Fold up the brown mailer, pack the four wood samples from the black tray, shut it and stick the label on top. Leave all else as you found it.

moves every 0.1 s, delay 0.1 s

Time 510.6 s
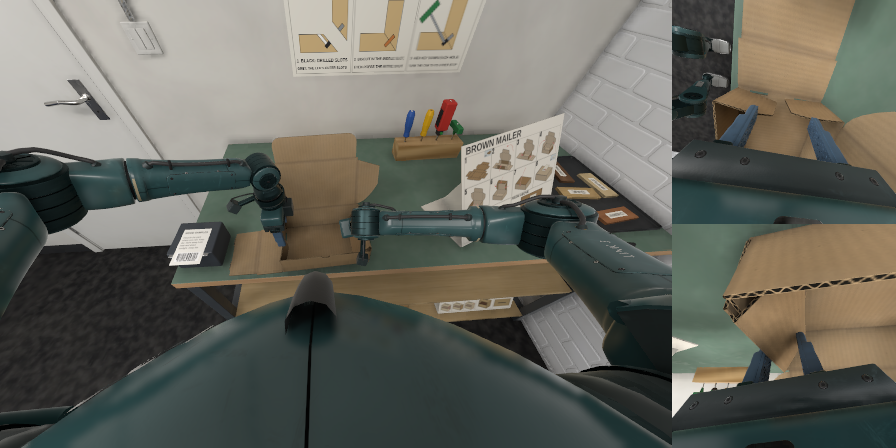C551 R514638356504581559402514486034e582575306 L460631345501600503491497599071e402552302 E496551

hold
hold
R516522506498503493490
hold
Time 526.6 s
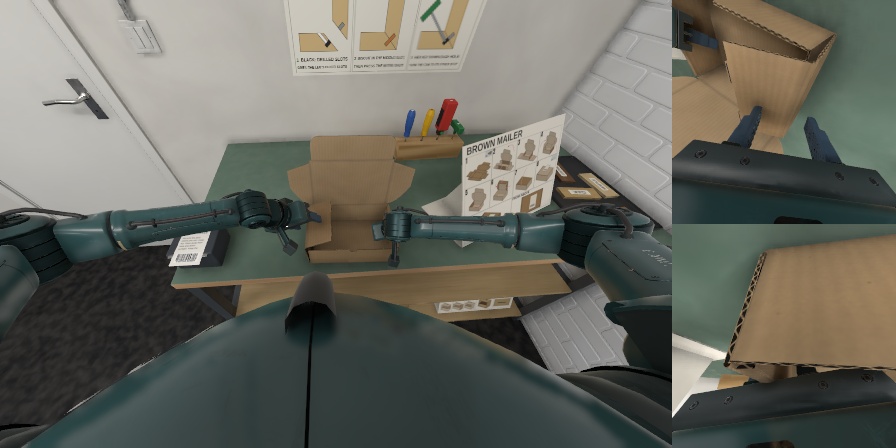C552 R538647358513582555402520493024e595573299 L480630352539579547410544500056e395567291 E496551

L504527508500500520500
L500526506500500519489
L498522504502500519500
L499517502504500518492
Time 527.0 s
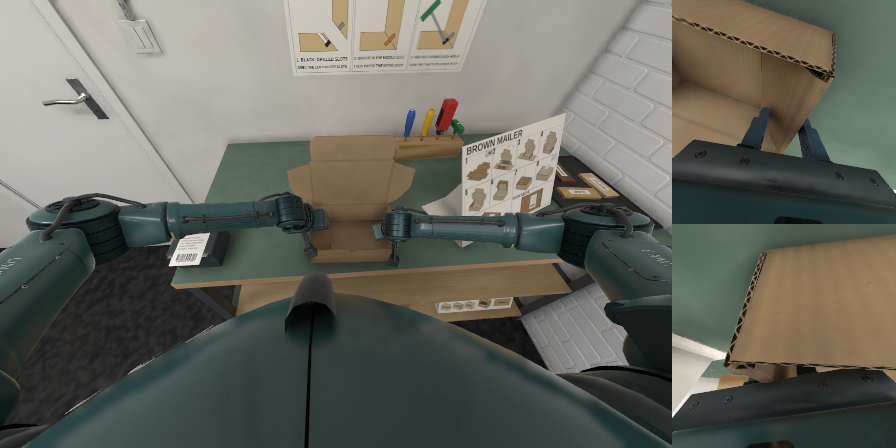C552 R538647358513582555402520493024e595573299 L482639354514587547401516500036e409569299 E496551

L495509501505500518500e522498509
L493500500505500517488
L490496501504500515500
L486498500502500514500
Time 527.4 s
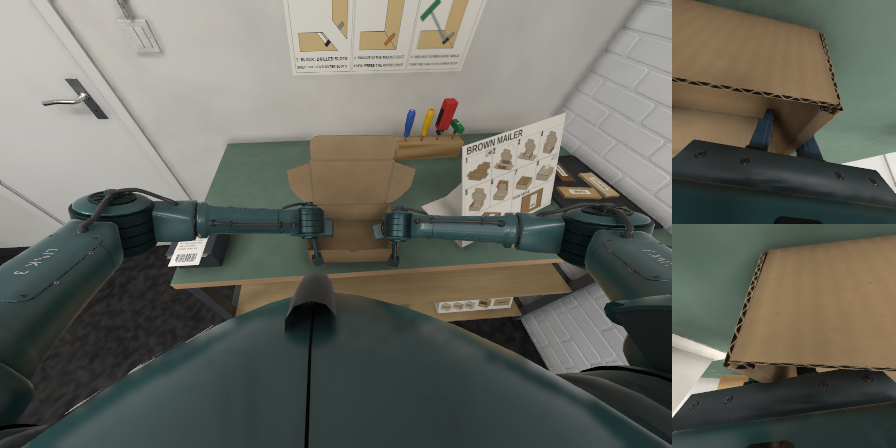C552 R538647357513583555402520493024e595573299 L480642354494584554400492500027e418568302 E496551

L487502501501499512500
hold
L495500503500498504497
hold
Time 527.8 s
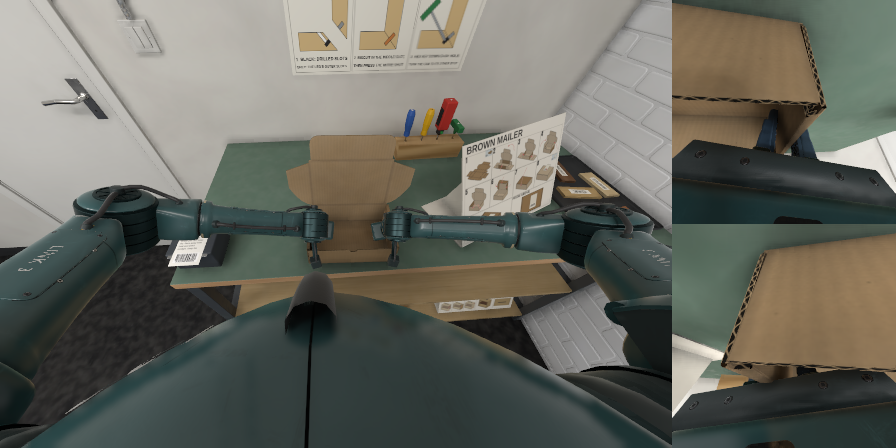C552 R538647357513583555402520492024e595573299 L478641354486582556402482501018e419567303 E496551

L496501503500499502506
L494502503
L493503502500499502508
L495507501
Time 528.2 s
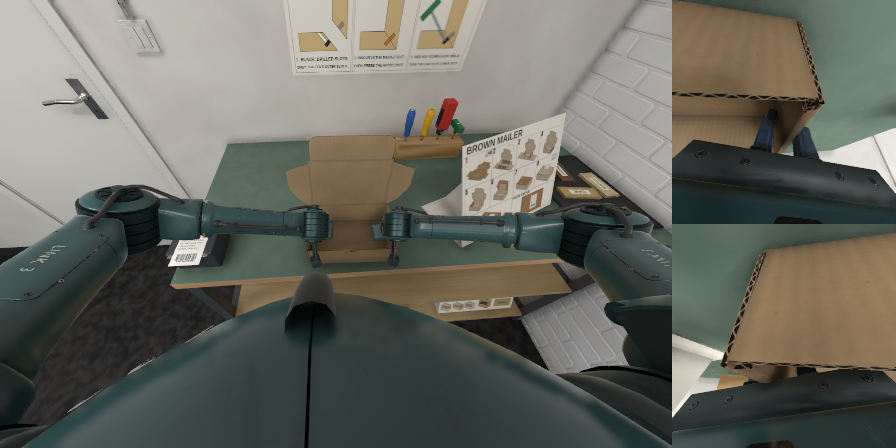C552 R538647357513582555402520493024e595573299 L477641354484581556402481500023e419567303 E496551

L496512501
L495516501
L495516501
L495516501
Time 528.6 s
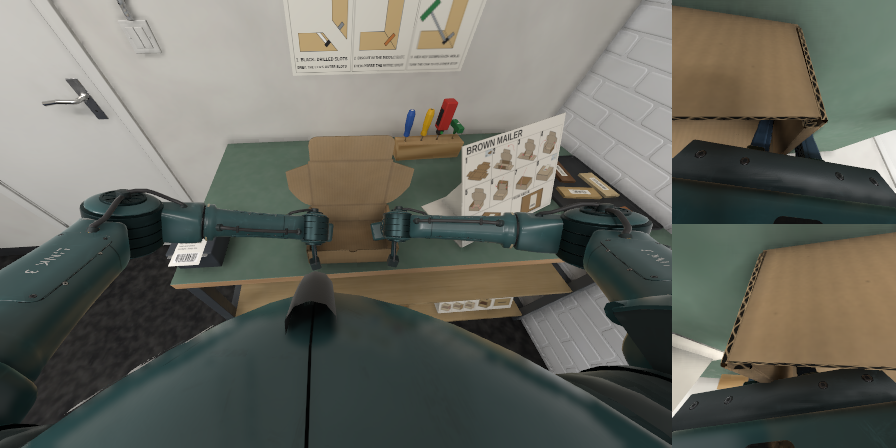C552 R537647358513582555402520493024e594573299 L476644354484581556402480500026e420569303 E496551

L495515501
L495515501
hold
hold
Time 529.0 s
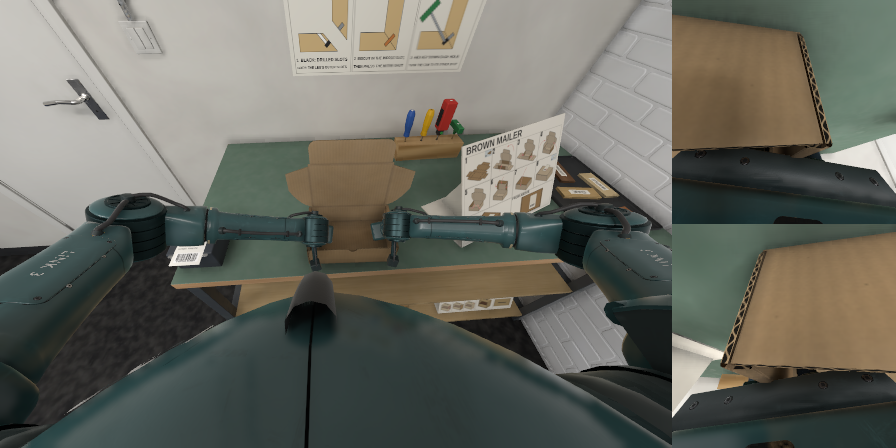C552 R538647358513582555402520493024e594573299 L476646354484582556402481500026e420570303 E496551

hold
R503507501502502500512 L499507502501500501513
R502501501502505500524 L502500501501500501523
R500491498499505503500 L504490498498499497500e496492502
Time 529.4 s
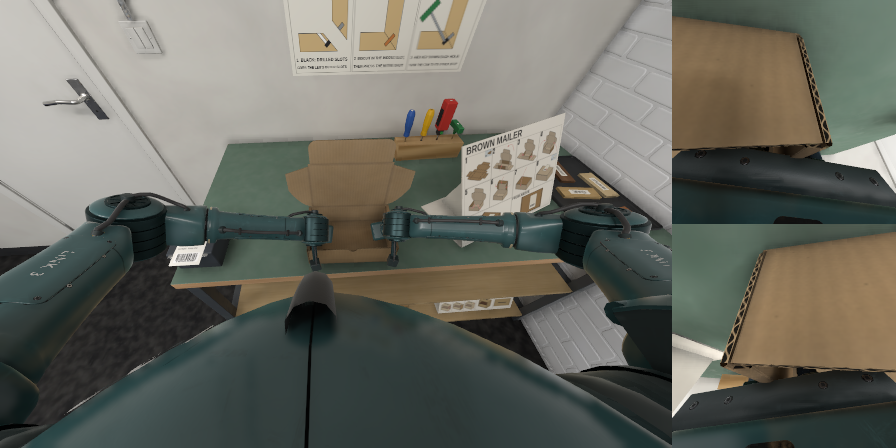C552 R538647358513583555402520494027e594573299 L476646354484582554402480500031e420570303 E496551

R498481494496504506520 L506480493494499492516e488486502
R499471490492503509500 L504471489491499490500e481483500
R499466487489503510505 L503468486488498489504e478483498
R499463488486502510500 L502465488486498490500e481481499
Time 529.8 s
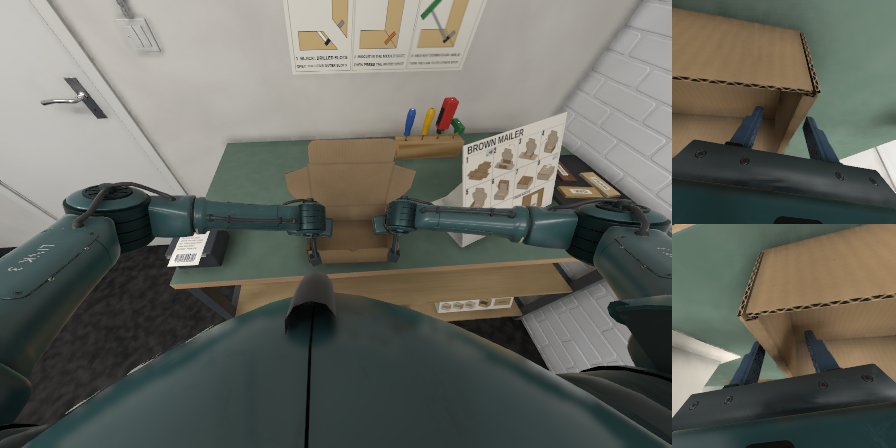C552 R537640354510587548401512499056e598570298 L478638350490588547401489500056e416565302 E496551

R499464489485501509500 L501466490486499492500e484482499
R500476494490500505500 L501477495491500495500e492488500
R500491498496500502500 L500491498
hold
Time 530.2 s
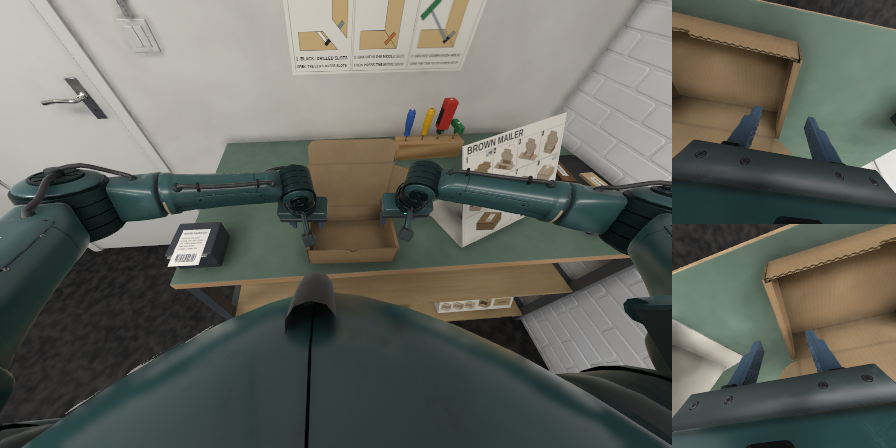C552 R537626350500595532400500499059e603562297 L478625346500595531400500500060e409559302 E496551

hold
R500500500
hold
L500502500
R500500499
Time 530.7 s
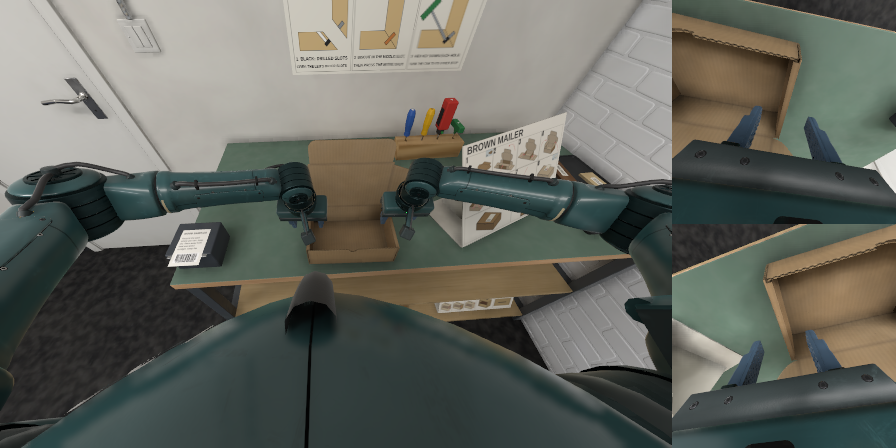C552 R537626350500595531400500499059e603562297 L478625346500595531400500500060e409559302 E496551

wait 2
R500500500
hold
R506497493499506500488
R517493481499517501500
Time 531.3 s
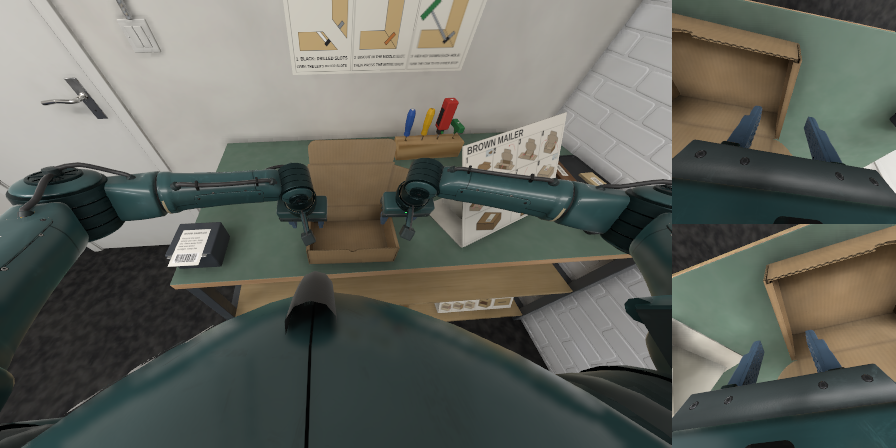C552 R537625349500595531400500499059e603562297 L478625346500595531400500500060e409559302 E496551

R526490471499525501480
R529489468498528501500
R529488468498528501485
R529489468498528501500e518490481
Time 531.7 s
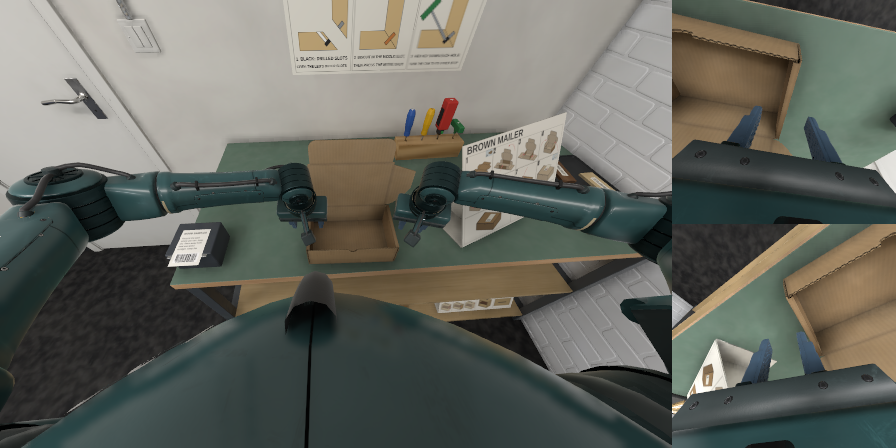C552 R546622339508596528405499530036e609561291 L478625346500595531400500500060e409559302 E496551

R529489468498528501485
R529488468498528501500
R528488468498528501485
R528489468498528501500
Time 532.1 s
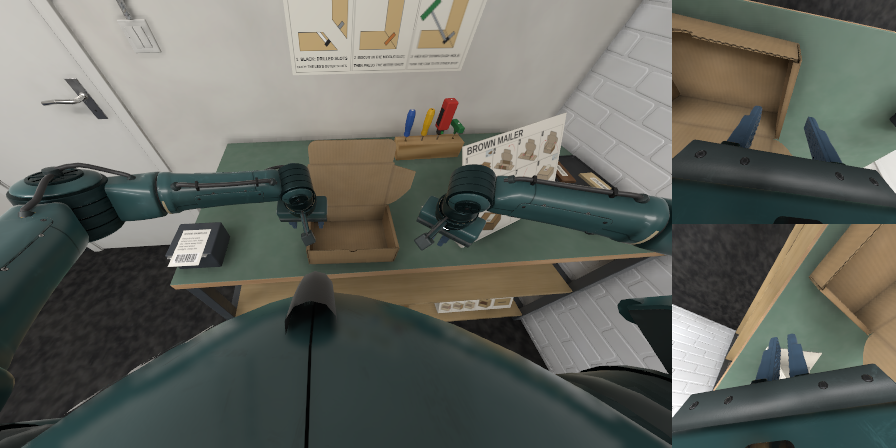C552 R558617326516597520424499566012e617557281 L478626346500595531400500500060e409559302 E496551

R522491476498522500500
R511496488499511500500
hold
R500501500
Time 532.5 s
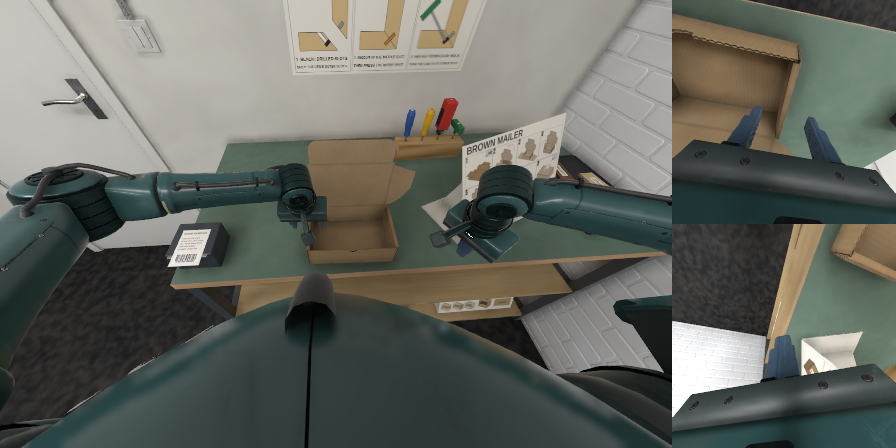C552 R567613316520597513447500585000e622553274 L478626346500595531400500500060e409559302 E496551

hold
hold
B499498502
B498495504
L500500500 B498492506
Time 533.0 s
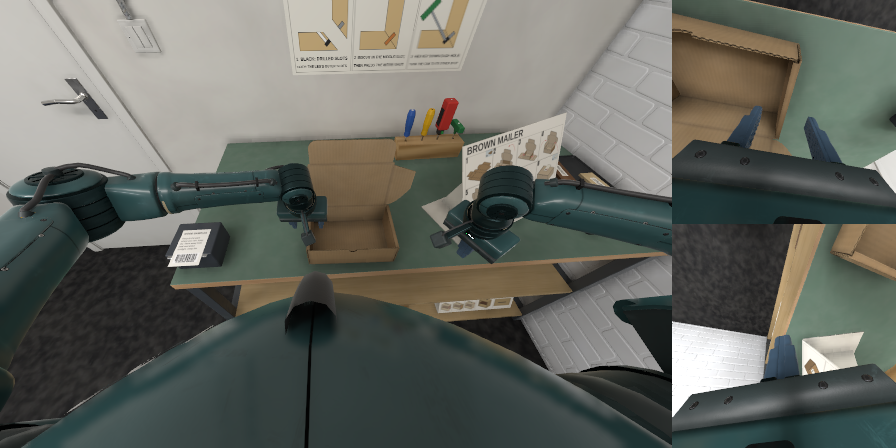C552 R567613316521597513447500585000e623553273 L478626346500595531400500500060e409559302 E496551

R501500500 B497489507
B496487509
B496485512
B495482514
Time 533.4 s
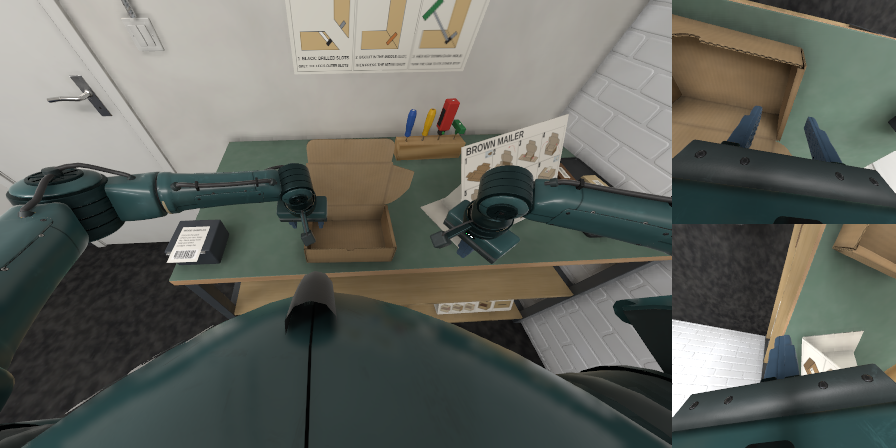C552 R567613316520597513447500585000e622553273 L478626346500595531400500500060e409559302 E496551

B494479515
B493477516
B493475518
B493473520
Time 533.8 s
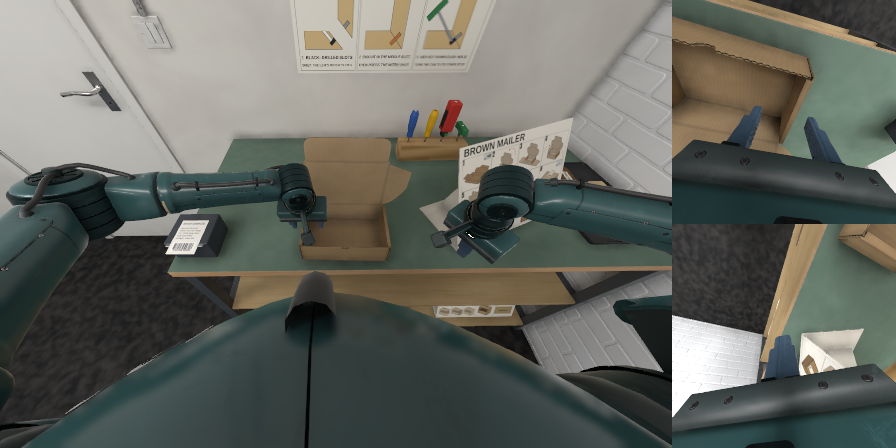C552 R567613316520597513447500585000e622553273 L478626346500595531400500500060e409559302 E496551

B492471522
B491469523
B491467524
B491466525
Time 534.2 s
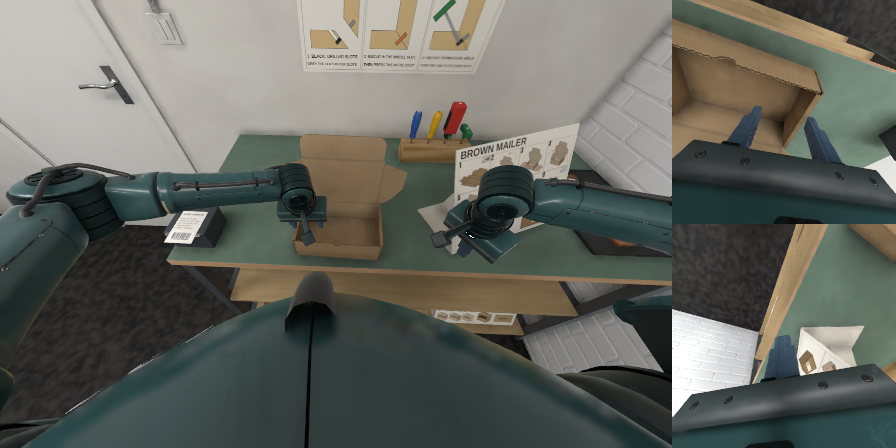C552 R567613316520597513447500585000e622553273 L478626346500595531400500500060e409559302 E496551

B491465526
B490463527
B489461529
B489460530
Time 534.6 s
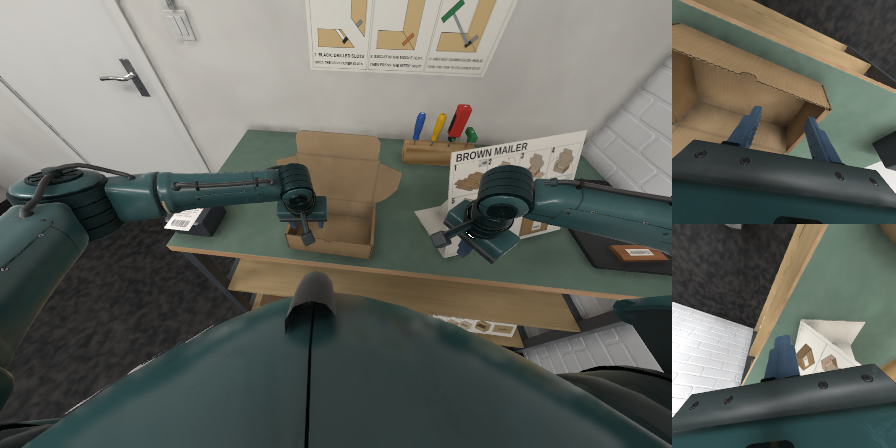C552 R567613316521597513447500585000e623553273 L478626346500595531400501500060e410559302 E496551

B489460530
B489459530
B489459530
B489458531
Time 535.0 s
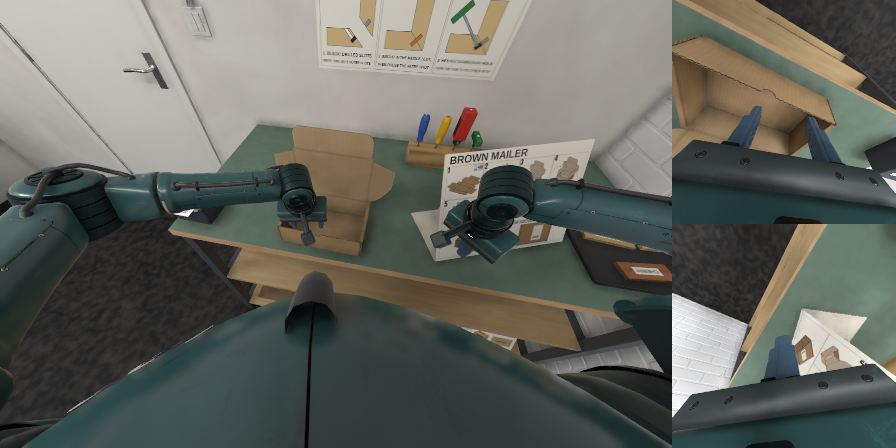C552 R567613316521597513447500585000e623553273 L478626346500595531400500500060e409559302 E496551

B489458531
B489458531
B489459530
B489459530
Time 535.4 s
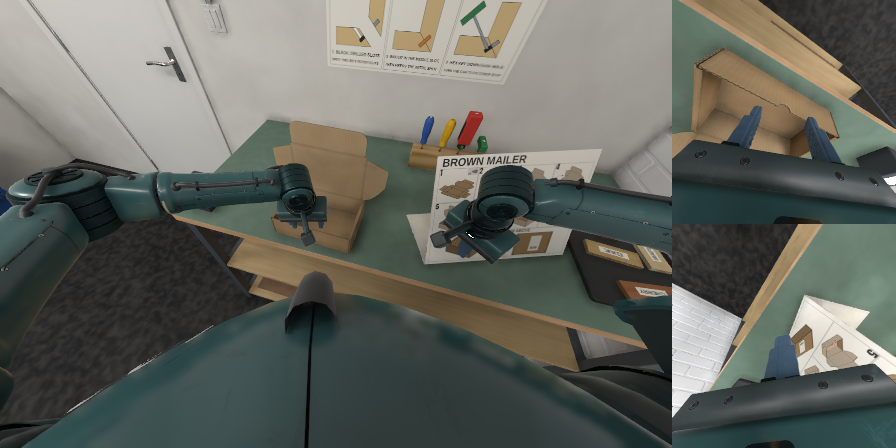C552 R567613316520597513447500585000e622553273 L478626346500595531400500500060e409559302 E496551

B489460530
B489460529
B489461529
B490462528
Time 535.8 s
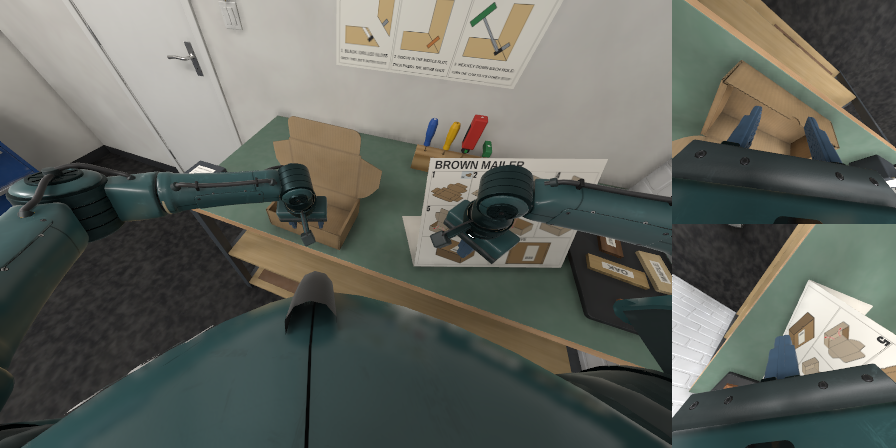C552 R567613316520597513447500585000e622553273 L478626346500595531400500500060e409559302 E496551

B490464527
B490465526
B491466525
B491468523
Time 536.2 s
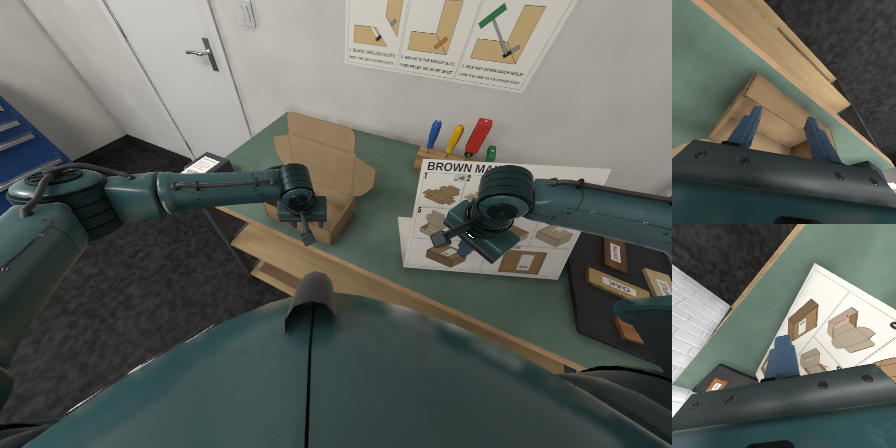C552 R567613316520597513447500585000e622553273 L478626346500595531400500500060e409559302 E496551

B492470522
B492472521
B493474520
B493476518
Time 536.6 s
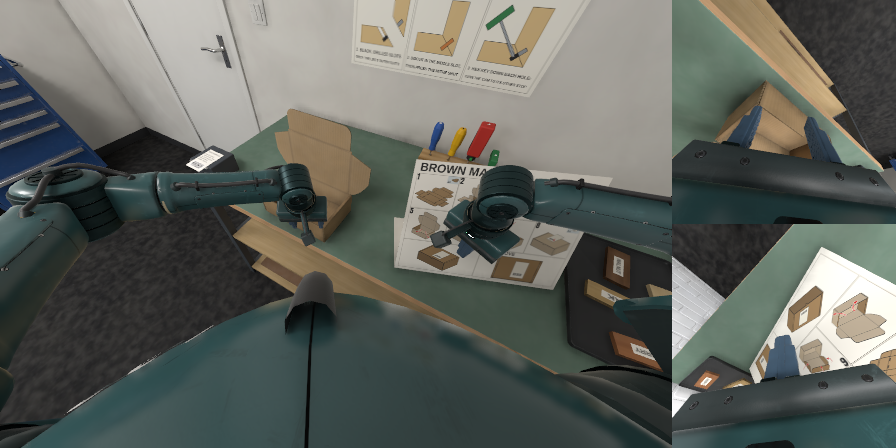C552 R567613316520597513447500585000e622553274 L478626346500595531400500500060e409559302 E496551

B494478516
B494480514
B495483512
B496486510
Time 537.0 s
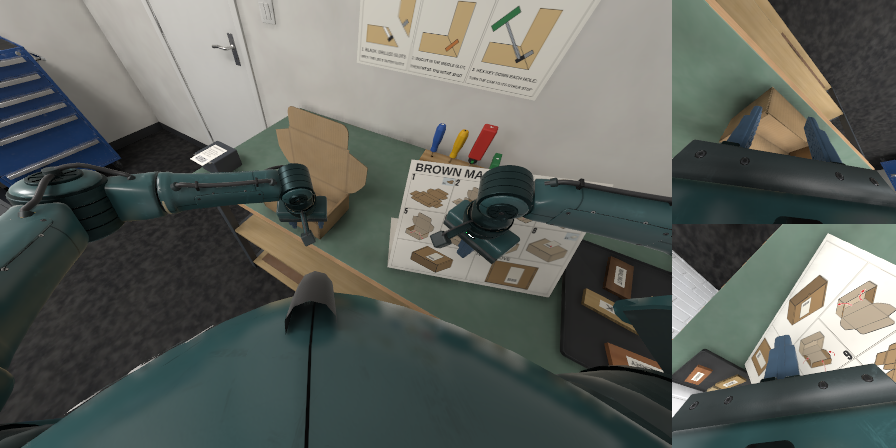C552 R567613316520597513447500585000e622553273 L478626346500595531400500500060e409559302 E496551

B497488509
B497491507
B498494505
B499496503
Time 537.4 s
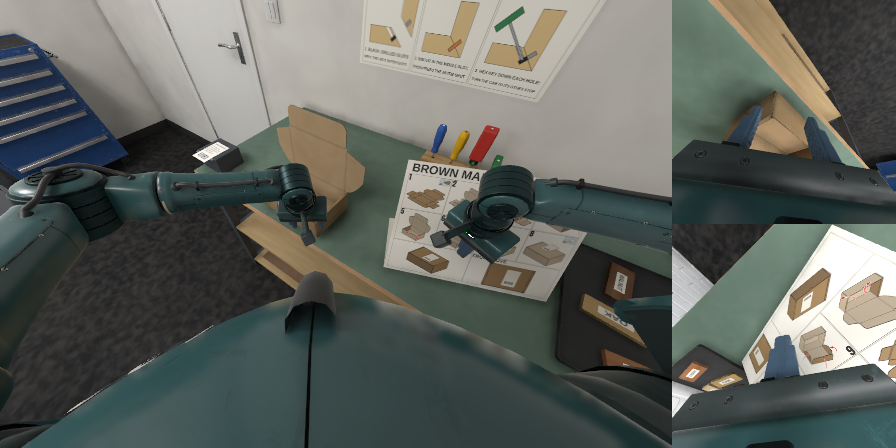C552 R567613316520597513447500585000e622553273 L478626346500595531400500500060e409559302 E496551

hold
hold
hold
R520501491500508498500
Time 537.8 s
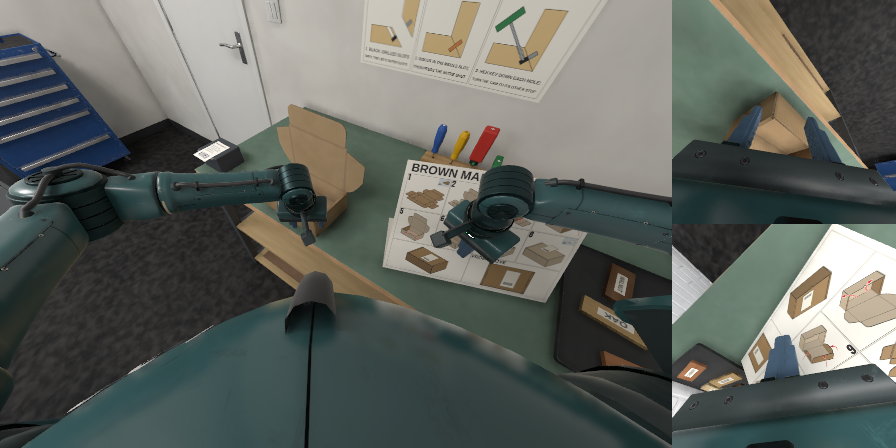C552 R567613316520597513447500585000e622553273 L478626346500595531400500500060e409559302 E496551

R541502481501516497500
R551502476501520497500
R550501477501520496500
R549501478500520496500
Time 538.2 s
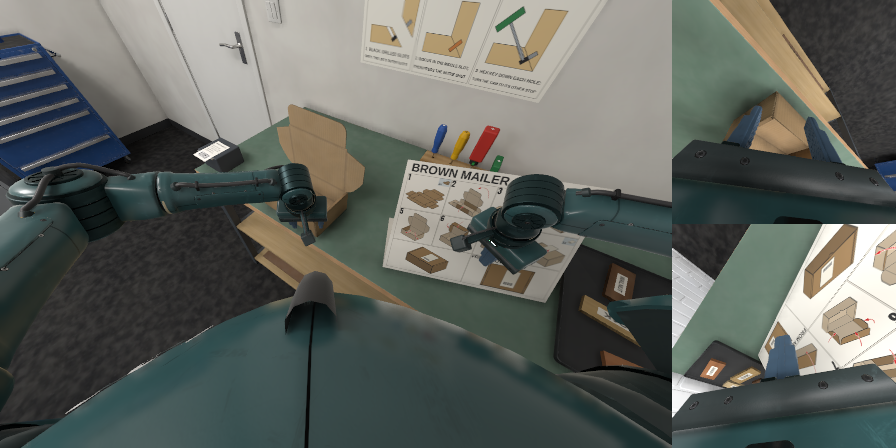C552 R581614310526596509464501593000e627548262 L478626346500595531400500500060e409559302 E496551

R549502477500519496500
R551502477501520496500
R551503478501520496500
R551503480501520496500
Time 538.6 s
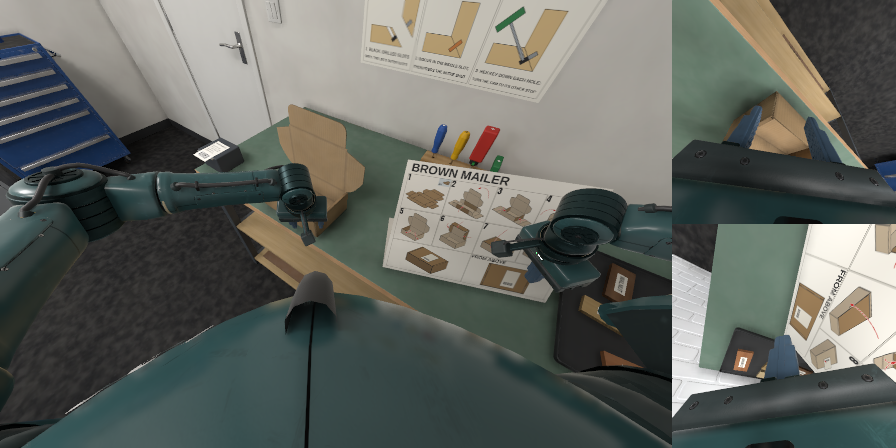C552 R602615300533595502492501600000e630538245 L478626346500595531400500500060e409559302 E496551

R550504481500519496500e498487476
R550505483500517497500
R551506485500516497500
R552507487499515497500
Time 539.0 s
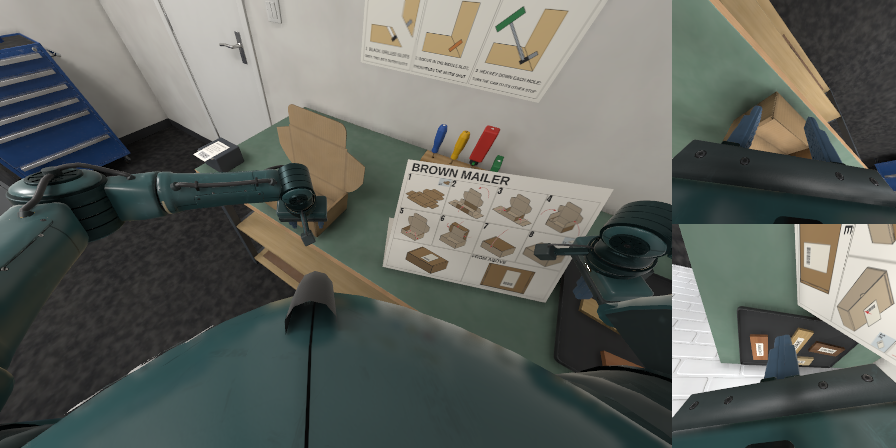C552 R623616292537593493520500598000e630531234 L478626346500595531400500500060e409559302 E496551

R552508489499514498500
R551508490499514498500
R552508490499514497500
R551509490499514497500
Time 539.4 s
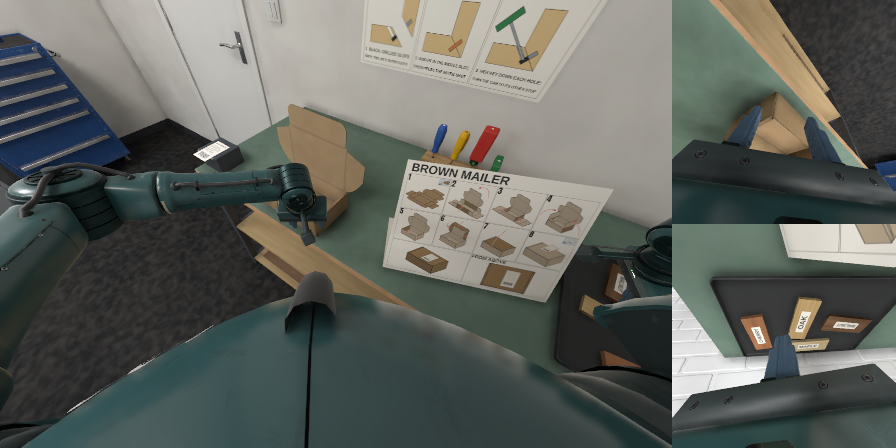C552 R645620287537591483541500591000e629530232 L478626346500595531400500500060e409559302 E496551

R548508491499513498500
R530505495499508499500
hold
R500500500
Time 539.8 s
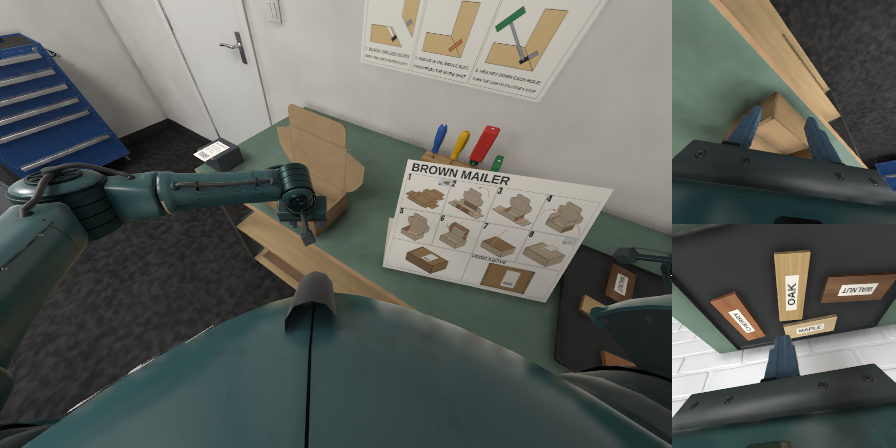C552 R664623284536590475556501583000e630532236 L478626346500595531400500500060e409559302 E496551

hold
R504501500500498499500
R521509498500492500500
R539517496500485500500
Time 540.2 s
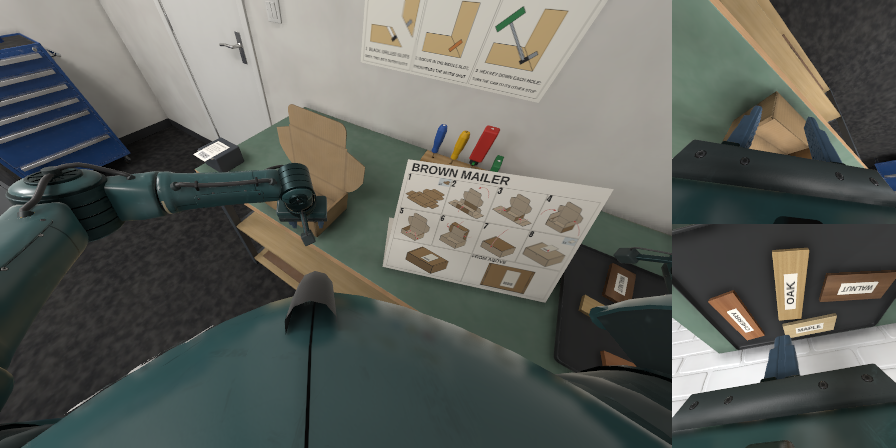C552 R664623284537590476555500583000e630532236 L478626346500595531400500500060e409559302 E496551

R549521495500481501500
R550522495500479501500
R547525495501480500500
R541527496501483500500
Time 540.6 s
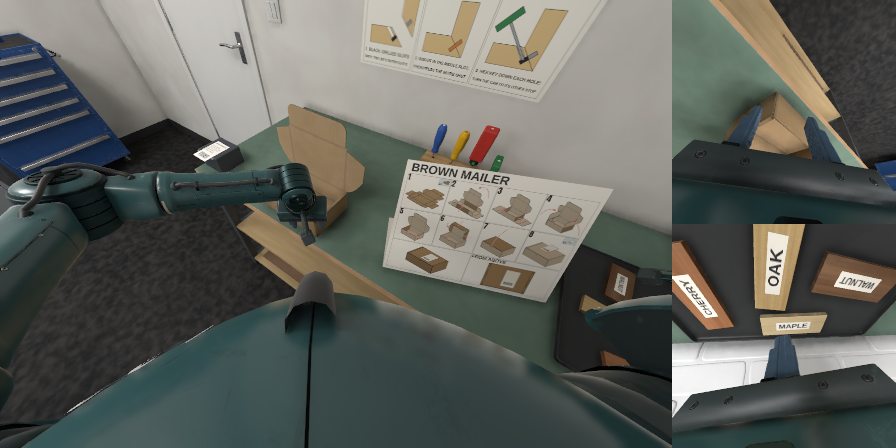C552 R683631282540590485533501594000e630534239 L478626346500595531400500500060e409559302 E496551

R525529498500490500500
R510529500
R501523501
R500515500
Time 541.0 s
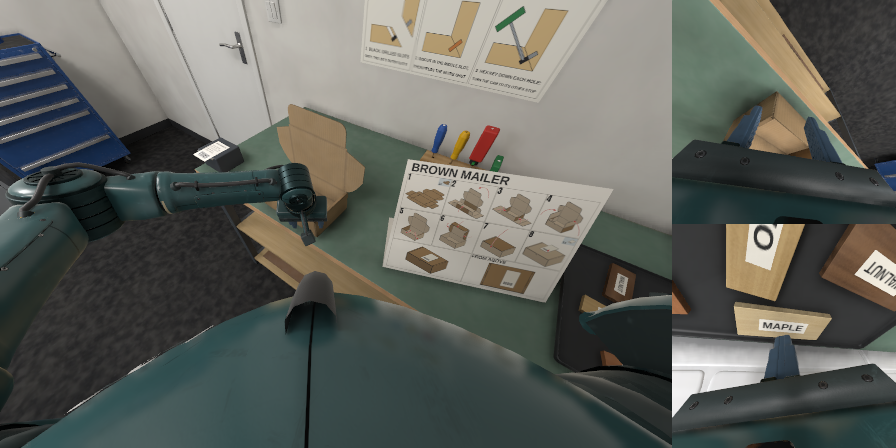C552 R694643281542590492518500598000e630542247 L478626346500595531400500500060e409559302 E496551

R500507500
hold
hold
R490504506
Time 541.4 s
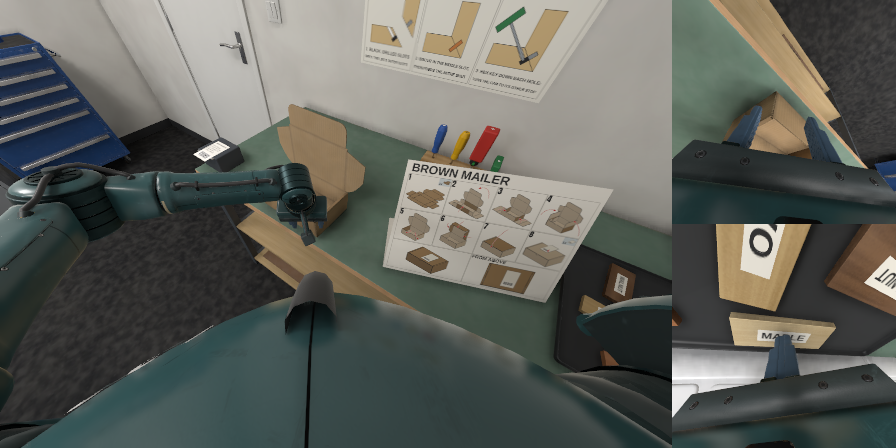C552 R695646281543590492518500598000e630544249 L478626346500595531400500500060e410559302 E496551

R480504511
R475504515
R477505513
R485505509
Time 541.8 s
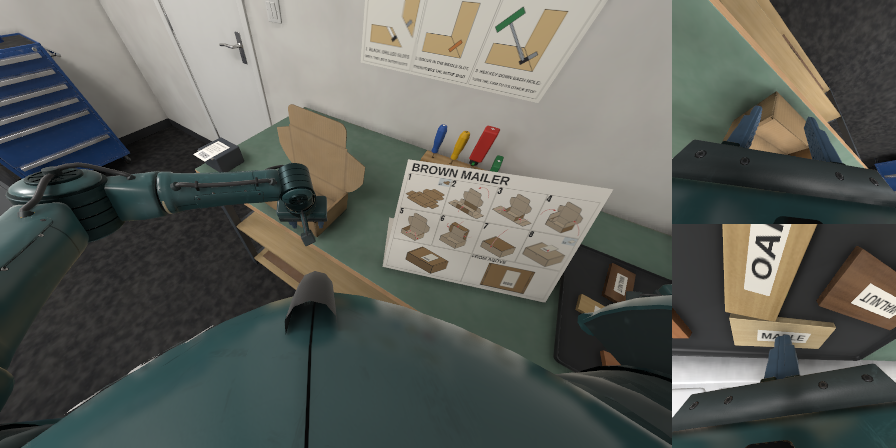C552 R689646284543590492518500598000e631543248 L478626346500595531400500500060e410559302 E496551

R492502505501499501510
R497489506500496502507
R498476509500492502518
R501476514499486503500
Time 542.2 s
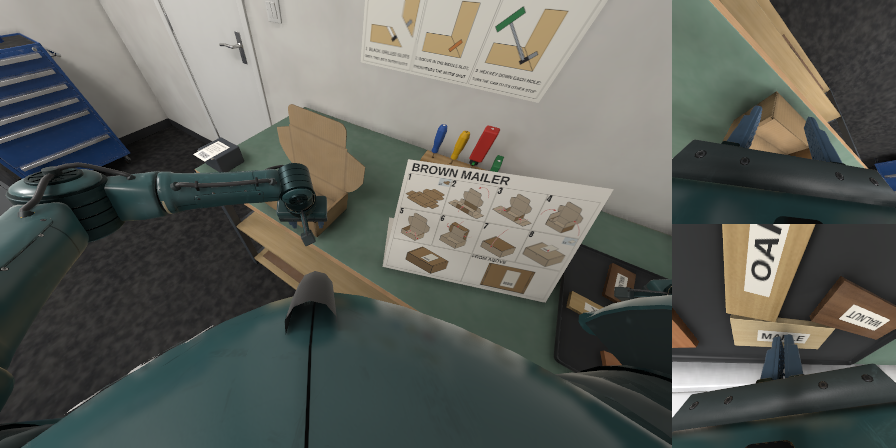C552 R685645287542590493516500599004e630542247 L478626346500595531400500500060e409559302 E496551

R501488518499480504525
R502497523499476505500
R502498523498475505521
R501497524498475504500
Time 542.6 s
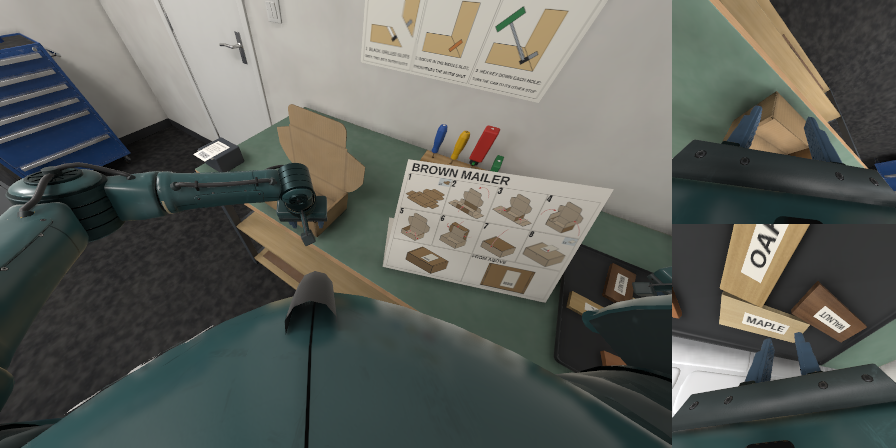C552 R685638294538592503489501599032e630539245 L478626346500595531400500500060e409559302 E496551

R502497524498475504519
R502497523499475505500
R502497523499475505519
R502497523498475504500
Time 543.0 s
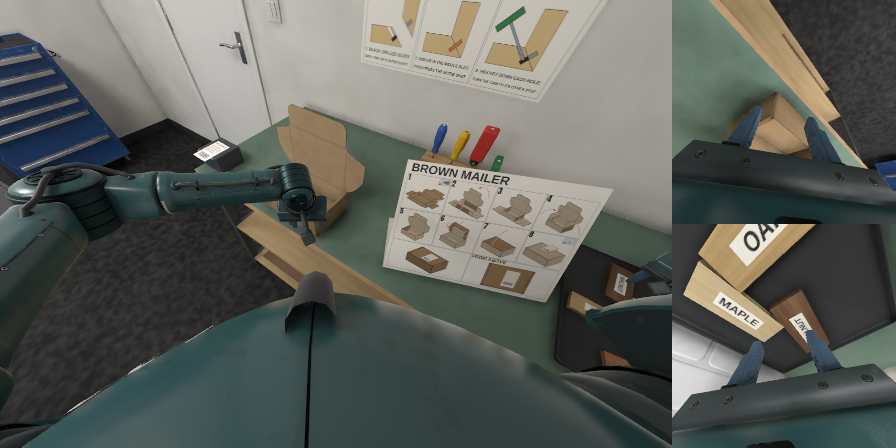C552 R686637304529595513455502589060e630542249 L478626346500595531400500500060e409559302 E496551

R501498522498477504500
R500499514499485503500
hold
hold
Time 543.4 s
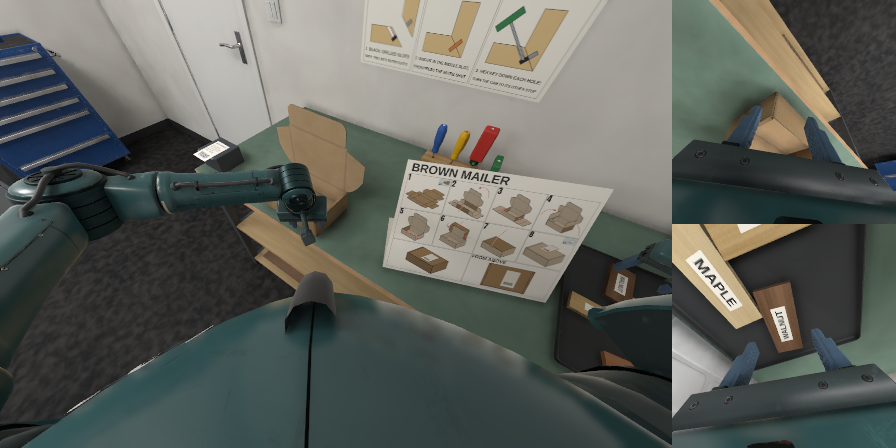C552 R686636312519596519430500572074e629547255 L478626346500595531400500500060e409559302 E496551

hold
R501500500
hold
R502507502500500500496
R505520504
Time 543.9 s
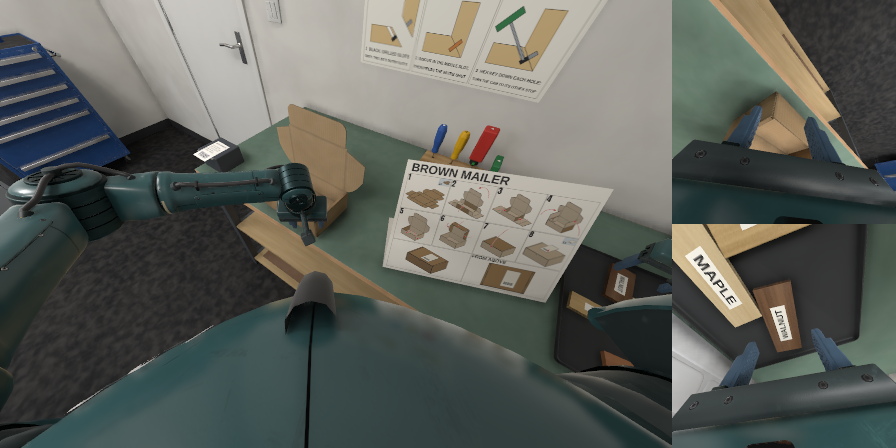C552 R687636312518596519430500571074e629547255 L478626346500595531400500500060e409559302 E496551

R506527505
R504523504
R502515501
R501511500
